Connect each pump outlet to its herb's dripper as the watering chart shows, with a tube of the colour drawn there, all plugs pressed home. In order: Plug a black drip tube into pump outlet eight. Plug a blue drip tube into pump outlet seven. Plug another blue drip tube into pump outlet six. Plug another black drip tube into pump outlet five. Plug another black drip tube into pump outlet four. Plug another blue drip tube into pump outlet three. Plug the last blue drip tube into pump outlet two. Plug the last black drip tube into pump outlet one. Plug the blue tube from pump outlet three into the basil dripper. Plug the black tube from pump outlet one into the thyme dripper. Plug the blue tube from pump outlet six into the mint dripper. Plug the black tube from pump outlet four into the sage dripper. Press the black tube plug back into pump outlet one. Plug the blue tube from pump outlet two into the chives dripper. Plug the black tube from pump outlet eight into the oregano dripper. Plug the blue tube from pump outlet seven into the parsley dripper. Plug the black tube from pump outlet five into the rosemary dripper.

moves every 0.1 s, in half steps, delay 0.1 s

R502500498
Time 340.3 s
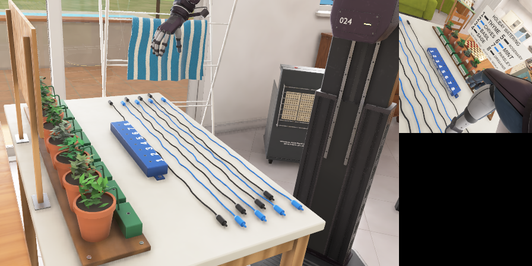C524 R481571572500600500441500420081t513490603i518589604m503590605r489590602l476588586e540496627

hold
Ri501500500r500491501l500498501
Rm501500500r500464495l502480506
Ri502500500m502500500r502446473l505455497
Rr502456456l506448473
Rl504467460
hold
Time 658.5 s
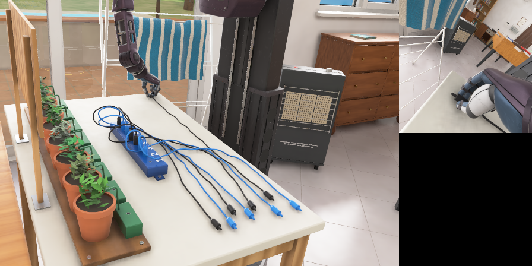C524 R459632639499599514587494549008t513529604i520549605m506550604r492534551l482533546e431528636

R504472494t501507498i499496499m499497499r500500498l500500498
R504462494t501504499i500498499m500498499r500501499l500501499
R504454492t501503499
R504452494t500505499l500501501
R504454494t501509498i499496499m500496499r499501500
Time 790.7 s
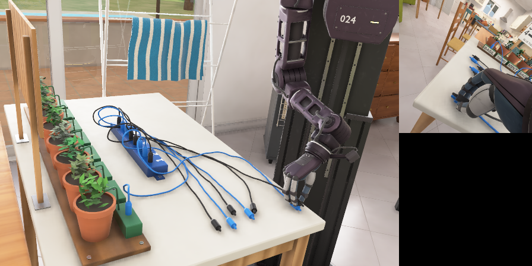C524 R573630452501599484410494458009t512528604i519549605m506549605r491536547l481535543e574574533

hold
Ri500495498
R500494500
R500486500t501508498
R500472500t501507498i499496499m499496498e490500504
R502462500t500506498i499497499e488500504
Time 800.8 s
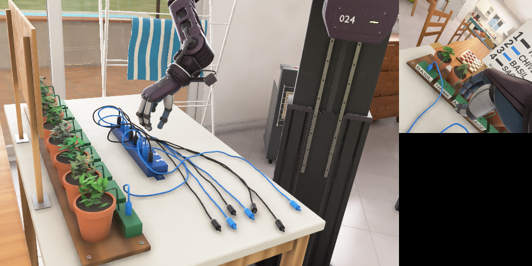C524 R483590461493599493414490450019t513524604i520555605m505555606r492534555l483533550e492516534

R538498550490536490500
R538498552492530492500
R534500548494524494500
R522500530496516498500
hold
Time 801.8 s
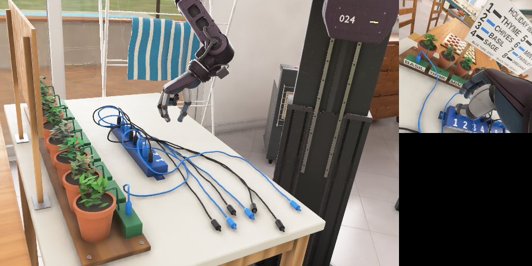C524 R492590473497599486403493477019t513524604i520555605m505555606r492534555l483533550e491510534

B506531497
B508543496
B509547497
B508542497
B506530498
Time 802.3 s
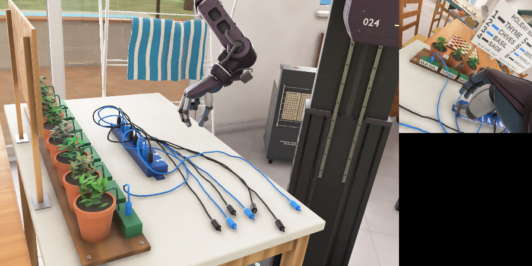C524 R511589466496599487403493478019t513524604i520555605m505555606r492534555l483533550e511511526

R488504504500500498500 B503514499
hold
hold
hold
hold
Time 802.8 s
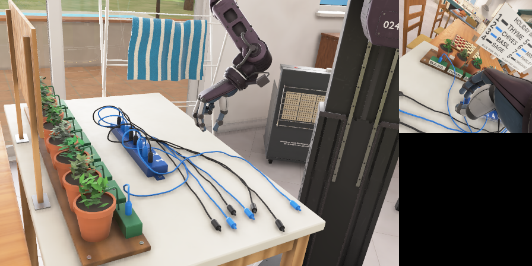C524 R514590464497599487403494478019t513524604i520555605m505555606r492534555l483533550e514509524

hold
hold
hold
R500502500
hold
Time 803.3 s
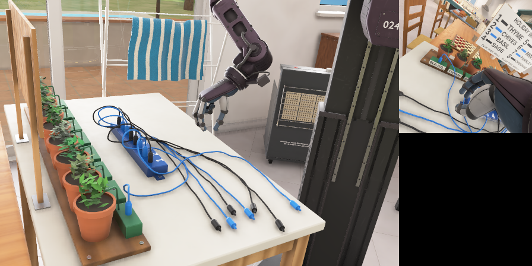C524 R514590464497599487403494478019t513524604i520555605m505555606r492534555l483533550e514510525

hold
R510502496496496506500
R518506494492492512500
R524512492488488520500
R530514490486484524500
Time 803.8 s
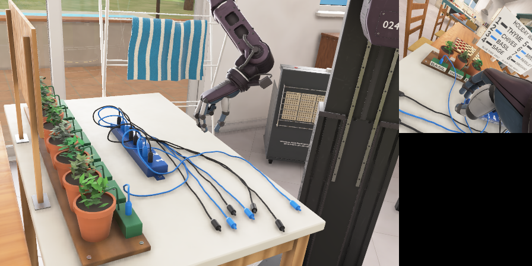C524 R516591463492598483404488475019t513524604i520555605m505555606r492534555l483533550e516517528

R534516488482480528500
R532514488480480530500e546574542
R530516490480480530500e556574550
R528514490480480530500e564570553
R524510490480478530500e566560549
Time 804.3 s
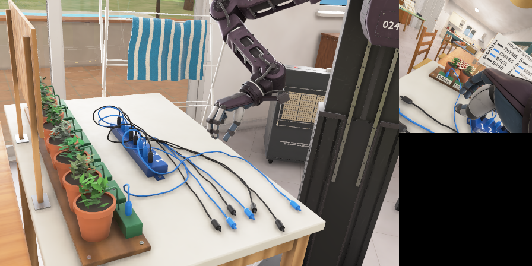C524 R522594460475591468414464464019t513524604i520555605m505555606r492534555l483533550e525532536

R522510490480478530500e566554543
R520510490480480530500
R520512488480480530500
R520510486480480532500
R518510488480480530500
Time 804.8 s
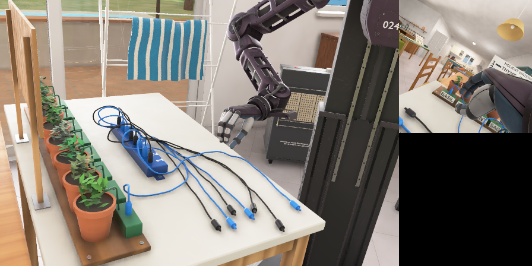C524 R527597457459573446436435459019t513524604i520555605m505555606r492534555l483533550e540546545

R518510488482478530500
R518510488482478530500
R518510488480480530500
R518512488480480530500
R520512488480478530500e524530480
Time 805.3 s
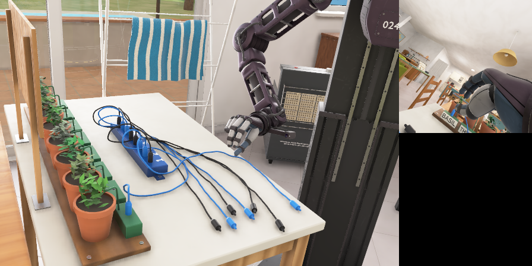C524 R531598454454554429461416462019t513524604i520555605m505555606r492534555l483533550e544551542

R526514486482478528500e534534482
R538522482486484524500e544542478
R550528476492490516500e542542474
R548526478502502498500
R538518484512512480500
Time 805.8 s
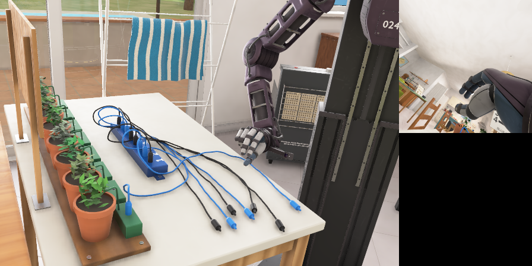C524 R539602450456533416485406470019t513524604i520555605m505555606r492534555l483533550e552560537

R530514488518518472500
R526510490520520470500
R522510492520520470500
R518510492520520470500
R518510492520520470500
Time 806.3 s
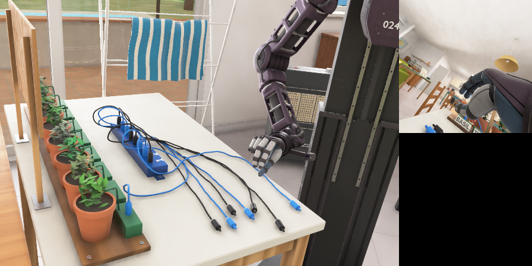C524 R546607447455556430458418461019t513524604i520555605m505555606r492534555l483533550e563564540

R518510490518520470500
R516510490518520470500
R516510490520520470500
R514510490520520472500
R514512490520522472500
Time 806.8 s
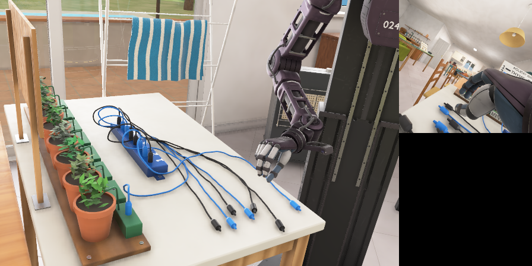C524 R550610446461575447434437459019t513524604i520555605m505555606r492534555l483533550e572566540

R512514488520522470500
R512514486520520470500
R512514484518520470500
R512516484518520472500
R512518482520520470500
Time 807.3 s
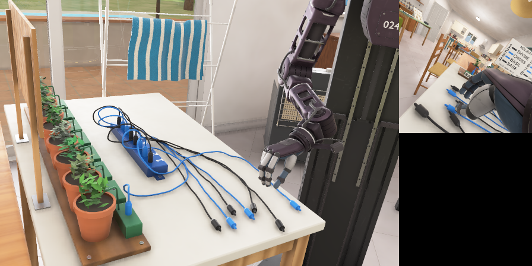C524 R553614444475591467414463464019t513524604i520555605m505555606r492534555l483533550e579571534

R510520482520520470500
R508520484518518474500
R506520486514516478500
R506520486510510486500e500508464
R506520486506506492500
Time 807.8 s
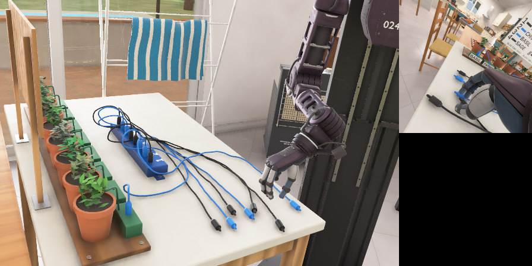C524 R556620441493598484404489476019t513524604i520555605m505555606r492534555l483533550e584575522

R504514490
hold
R502500498500500500500
hold
hold
R506508486
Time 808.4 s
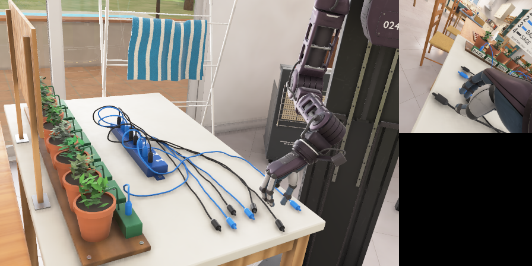C524 R557622439497599487403494478019t513524604i520555605m505555606r492534555l483533550e583575518

R510516472
R512524464
R512530464500502500500
R508534476
R504532488
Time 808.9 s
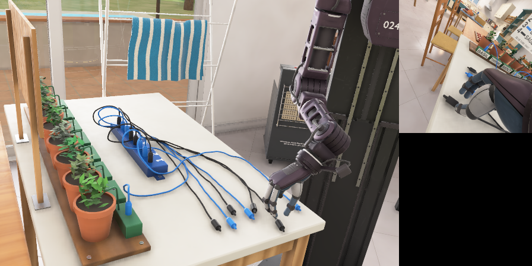C524 R559627433497599487403494478019t513524604i520555605m505555606r492534555l483533550e585576512

R502526496
R502518498
R502510500
hold
hold
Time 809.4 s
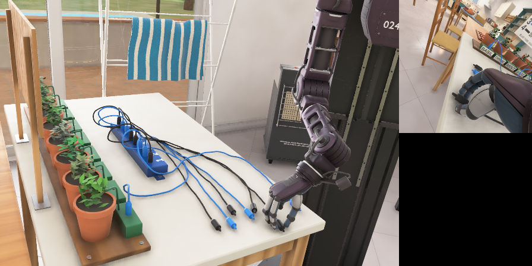C524 R559632431497599486402494479018t512524604i520555605m505555606r492534555l483533550e586576509

Rt501504500i500495500m500495499
Rt502516495i499492497m500491496r500500499l500500499
Rt504532485i498484493m499484492r500500497l500500498
Rt506540475i497480490m499480489
Rl500500498
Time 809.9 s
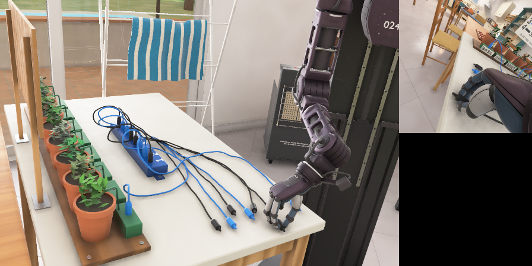C524 R559633431497599487402494479008t513530603i520550604m505551604r492534553l482533548e586577509

Rt506536477r500500498l500500498
Ri500479491r500500498
Rt505535478i501478490m501483490r500500498l501500498
R500502500t503533481i500479491m501484491r500500498
R502496500t501529484i498483493m501486492r500500498l500501498
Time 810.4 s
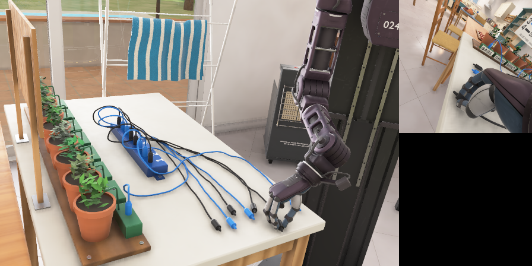C524 R559633431497599486402494479007t515531603i520551605m504549604r492534551l482533546e586577509

R502490500t500524488i497487495m501489494r500501498
R502478502t499520492i497491497m499491496r500501498l500500498
R502468504t499511496i498495498m497494497r500501498l500501498
R500458506t500507498i499497499m498496498
R500452506t500506498m500495498r500501499e492498512
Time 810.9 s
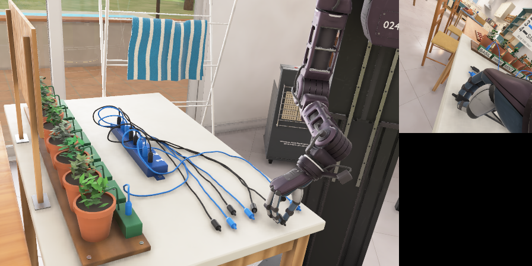C524 R559627432497599487402494479010t511529603i520550605m505551605r492535547l482535543e586576511

R500452506t501509497i499496499m500494498
R500460506t502516494i499493497m500491496
R500476502t503523490i498489496m499488494
R502490500t503521491i499490496r499501500
Rt503523490i499489496m499488494
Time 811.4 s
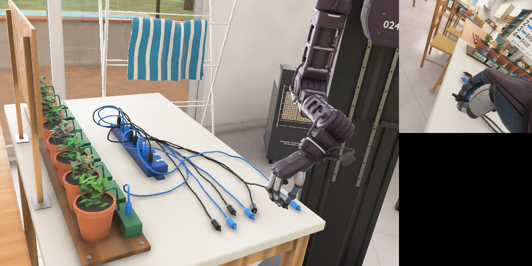C524 R558618433497599487402494479009t512529603i519550604m505551604r492536547l482535542e585576513

hold
Rt503522491
Rt503521492i498491497m500489495
R502492498500496504500t504526488i497488495m499486493
R500480498500488508500t504527487e510500508
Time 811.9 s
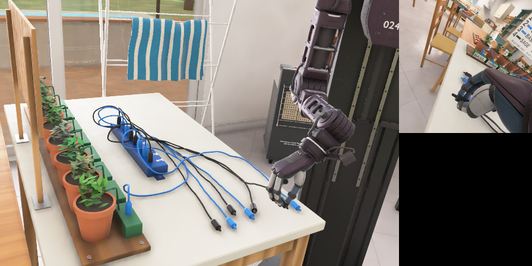C524 R559618433496599487403493478008t512530604i520550605m505551604r491536547l482535542e585576513

R498468498502482516500t504528486i497486494m499484492e510500514
R498458500502476522500t504528487e496498518
R500456500502472526500
R498458498502470528500
R500462496502470528500t503527487m502487493
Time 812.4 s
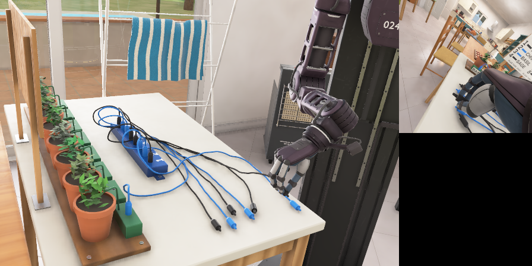C524 R557609433483597486411478461008t512529604i519550605m502549604r491536547l482535542e584576516

R500466496502472528500
R500468498502472528500t503525488i499487495m501488494
R500468496502472528500t502525489e488494522
R498472498504474530500t502524490i499489496e494494522
R498472498504476530500t502523490m500488494
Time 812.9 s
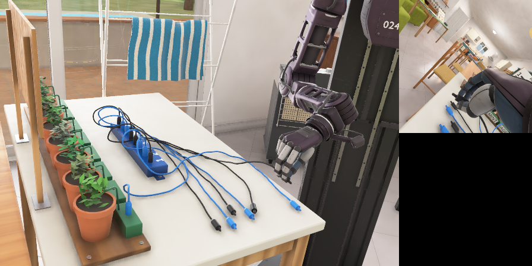C524 R556600432461590481433458438008t512529604i520550605m505550604r491536547l482535542e578574523

R496474496504474530500t502522491m500489495
R494476496504474530500t502521491i498490496
R492476496504476532500i498491497m499490495
R492476496504478532500t502520492
R490478494506478532500t502519492i499491497
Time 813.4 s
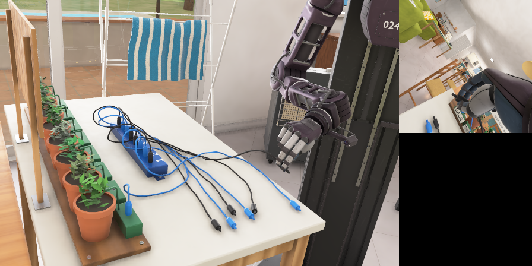C524 R554593431443578474461446425009t512529604i519550605m506550605r491536547l482535542e570572526

R488480494508476532500
R484480496508478532500t501518493m498490496
R482482496508478532500
R480484494510478532500
R478486494510478532500
